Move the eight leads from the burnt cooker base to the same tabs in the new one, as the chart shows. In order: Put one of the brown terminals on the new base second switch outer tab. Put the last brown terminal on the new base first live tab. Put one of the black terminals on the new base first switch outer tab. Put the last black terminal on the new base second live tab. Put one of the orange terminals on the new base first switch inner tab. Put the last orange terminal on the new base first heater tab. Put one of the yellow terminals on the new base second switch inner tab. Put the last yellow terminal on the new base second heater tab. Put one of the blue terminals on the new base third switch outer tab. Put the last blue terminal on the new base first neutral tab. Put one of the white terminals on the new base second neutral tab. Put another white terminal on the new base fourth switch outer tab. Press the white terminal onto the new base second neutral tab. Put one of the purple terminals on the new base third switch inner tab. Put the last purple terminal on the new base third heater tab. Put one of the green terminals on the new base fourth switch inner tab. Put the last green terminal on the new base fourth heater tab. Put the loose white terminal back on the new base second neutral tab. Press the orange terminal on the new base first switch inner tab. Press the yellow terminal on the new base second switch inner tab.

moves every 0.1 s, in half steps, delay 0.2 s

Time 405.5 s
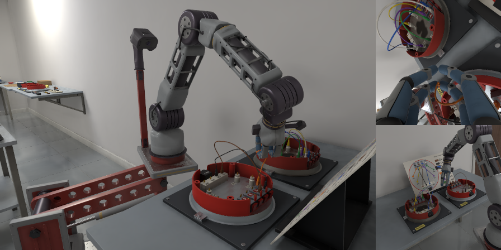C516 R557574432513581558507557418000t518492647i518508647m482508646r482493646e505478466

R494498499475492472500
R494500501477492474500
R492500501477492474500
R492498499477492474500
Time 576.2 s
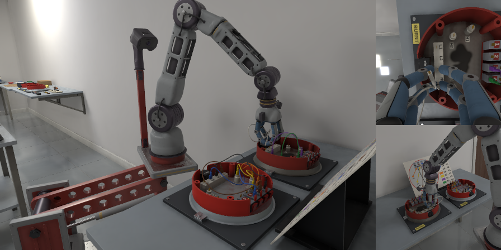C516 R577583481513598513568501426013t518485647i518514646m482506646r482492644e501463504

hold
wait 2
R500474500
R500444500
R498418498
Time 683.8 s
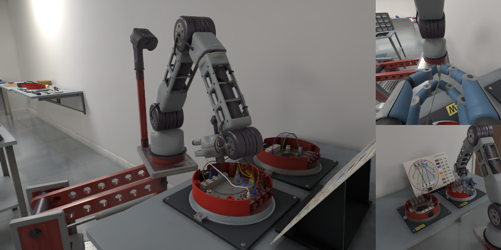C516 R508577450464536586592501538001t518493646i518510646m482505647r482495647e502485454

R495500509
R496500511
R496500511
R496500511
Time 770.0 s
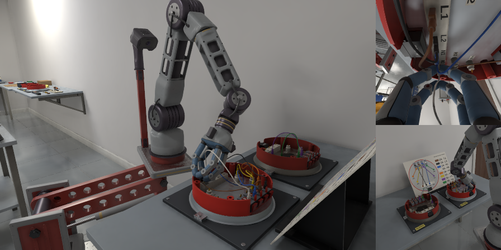C516 R506585414453577457567500426000t518493645i518508646m482506647r482496647e496465489

hold
hold
R498508500
R498510500
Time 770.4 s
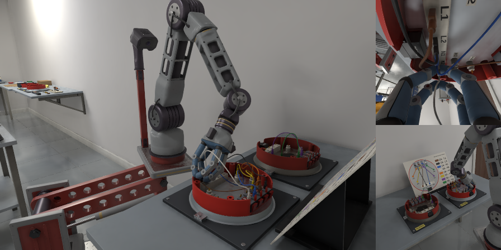C516 R506586414453577457567500426000t518493645i518508646m482506647r482496647e496465489

R498512500
hold
R500510502
hold
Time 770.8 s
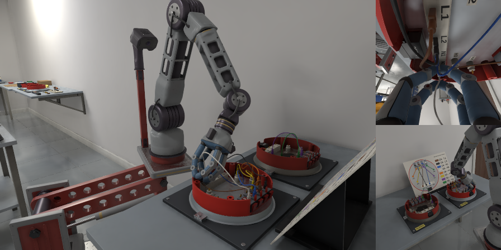C516 R505586414453577457567499426000t518493645i518508646m482506647r482496647e496466488

hold
hold
R500506500
R500502500
R500502500
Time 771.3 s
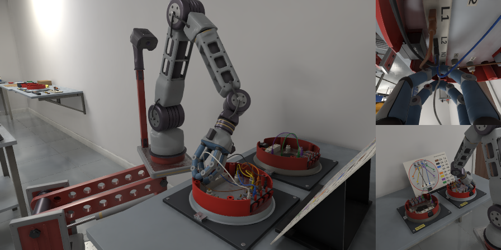C516 R506586414453577457567499426000t518493645i518508646m482506647r482496647e496466488

R500502500
hold
hold
R500500500
hold
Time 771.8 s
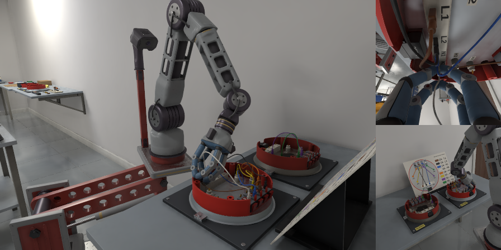C516 R506586414453577457567500426000t518493645i518508646m482506647r482496647e496465488

hold
Rt500509495i500478488r500538472
Rt500493500i500506499m500462472
Rt500491500
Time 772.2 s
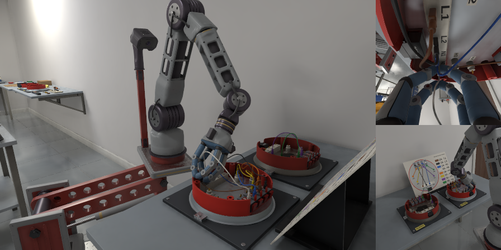C516 R506586414453577457567500426000t518492645i518508646m482506647r482496647e496465488

Rt500491499
Rt500496500i500508501
Rt500501501i500504501
Rt500503502i500501501
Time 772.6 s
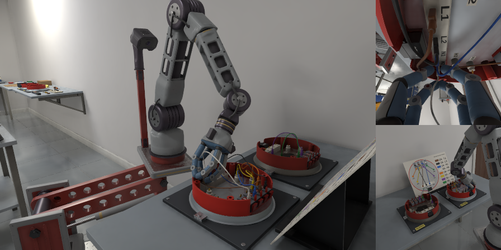C516 R506586414453577457567500426014t518484644i518514645m482505647r482496647e496465488

Rt500503502
hold
hold
hold
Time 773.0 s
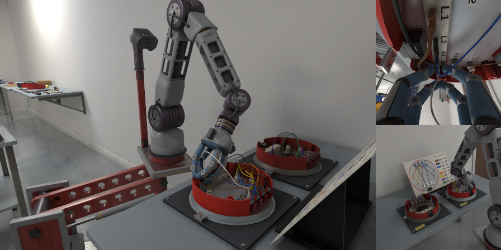C516 R506586414453577457567500426011t518488646i518515646m482505647r482496647e496465488

R500498500
R502496502
R502496502
R502496502
hold
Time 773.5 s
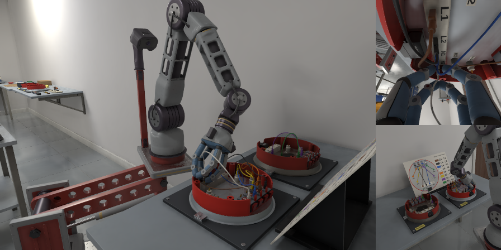C516 R506585414453577457567500426011t518488646i518515646m482505647r482496647e496465489

hold
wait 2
R498500502
hold
hold
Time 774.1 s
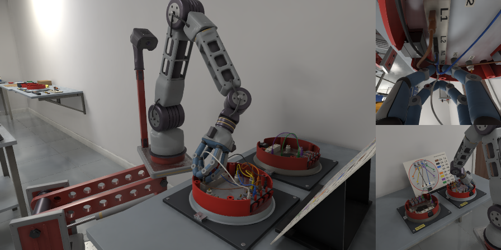C516 R506585415453577457567500426011t518488646i518515646m482505647r482496647e496465489

hold
Rt500504500i500493500
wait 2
Ri500496500
Rt501502500i500494499
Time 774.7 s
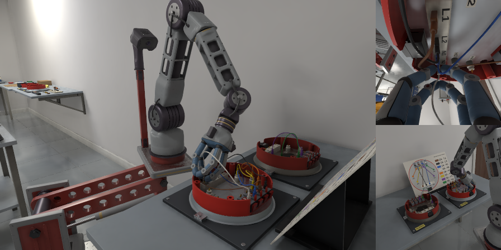C516 R506585415453577457567500426004t518491646i518511647m482505647r482496647e496465489

Rt501503501i500491499
R500500500t501504500i500490498
Rt500505499i500489496
Rt500506497
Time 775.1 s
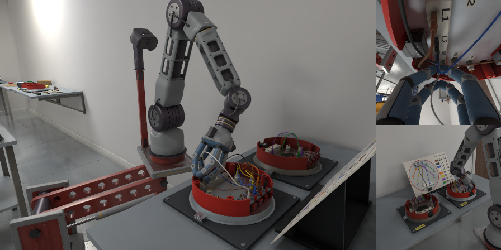C516 R506585415453577457567500426002t519491648i518509648m482505647r482496647e496465489

Rt499507496i500492496
hold
hold
Rt500502499i500495498m500476486r500524486
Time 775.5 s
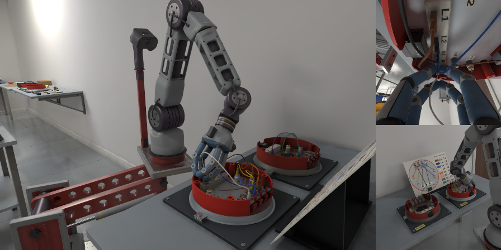C516 R506585415453577457567500426002t519491647i518509648m482505647r482496647e496465489

Rt500518491i500472485m500474486r500526485
Rt500532478i500454463m500456464r500544463
Rt500541466i500445444m500447444r500552443
hold
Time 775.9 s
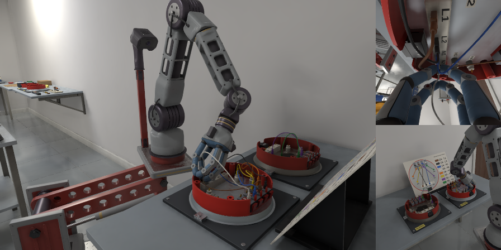C516 R506585415453577457567500426000t518493647i518509648m482506647r482496647e496465489

Rt500539468i500446445
Rm500456462r500544461
Rm500493496r500508495
Rm500503500r500495500
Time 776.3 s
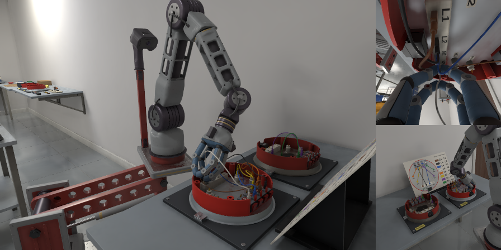C516 R506585415453577457567500426000t518495645i518509647m482505647r482497647e496465489

hold
hold
hold
hold
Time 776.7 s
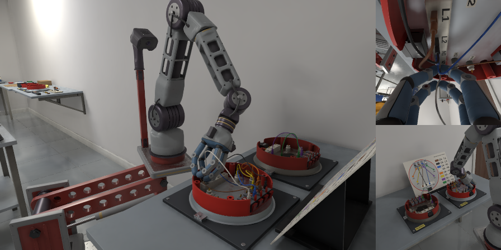C516 R506585415453577457567500426000t518495645i518509647m482508647r482492647e496465489

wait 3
R500508500
R498516500
R498522498
R498524498500500500500
R500522498
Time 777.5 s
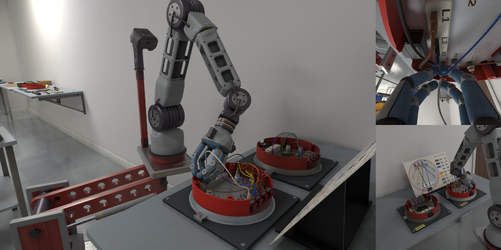C516 R506586415453577457567499426000t517496644i518510647m482508647r482492647e496465489

R500522498
hold
hold
R500510500
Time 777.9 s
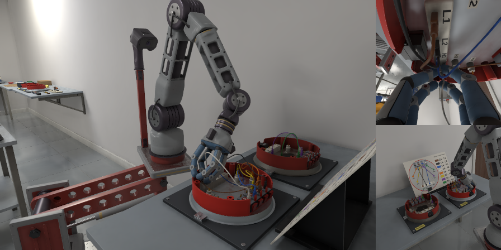C516 R506586415453577456567499426000t516497643i518510647m482508647r482492647e496465489

R500500500
R500500500
hold
hold
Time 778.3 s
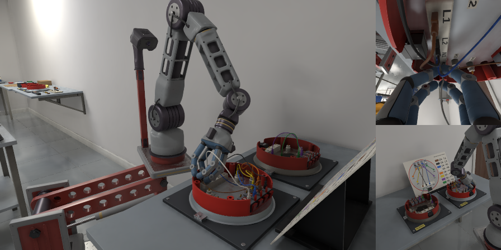C516 R506586415453577457567499426000t516497643i518510648m482508647r482492647e496465489

hold
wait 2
R498502500493492493500t502505498i500469483m500496500r500503500
R498500502486486488500t502493503i500497499m500494500r500505500
R498500502490490492500i500497499r500505500
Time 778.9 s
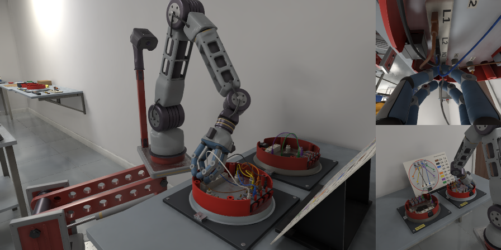C516 R506586415456577454569496428000t517496644i518510648m482508647r482492647e495465490

Rm500493499r500506499
R500502500t500501500i500494498m500494498r500505498
Rt500506498i500488495m500489494r500511495
Rt500510496i500483492m500483491r500516491
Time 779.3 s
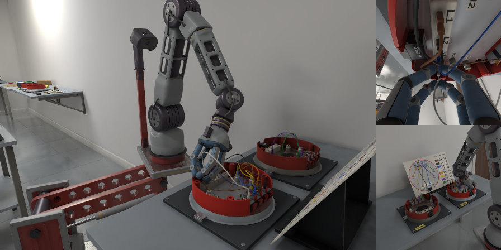C516 R506585415461576449572491431004t518490646i518509648m482506648r482493648e493464493

Rt500510495i500482491m500482490r500518490
Rr500517491
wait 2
Rt500496500i500503500
Rt500496499
hold
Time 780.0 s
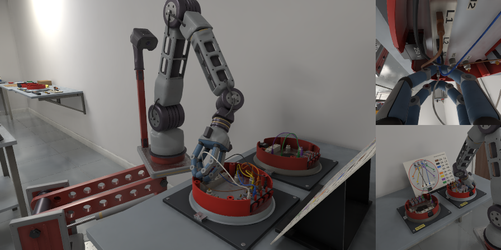C516 R506586415460576449572491431001t518491646i518508647m482505647r482494647e493464492

Rt500495500i500503500
Rt500497501i500503500
hold
Rt500499501i500502500
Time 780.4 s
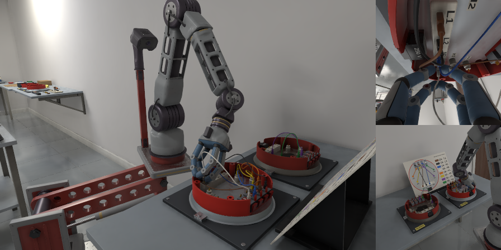C516 R506586415460576449572491431009t518486645i518512647m482505647r482494647e493464492

Rt500499501
hold
Rt500499501
hold
Rt500499500
hold
R500498500
R500496500
R500496500
